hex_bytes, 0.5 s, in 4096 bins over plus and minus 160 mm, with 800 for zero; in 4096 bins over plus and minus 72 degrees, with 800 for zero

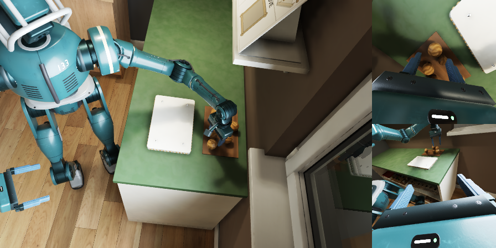R -376 928 311, 84 32 45, 48 -2 -88, 110. L 245 1054 584, 0 100 0, -50 1 86, 62. Base. Camera 1165, 9 85 52, 99 -11 0

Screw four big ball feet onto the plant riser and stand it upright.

8008008008008008000008138169528017FE6486FB800800800
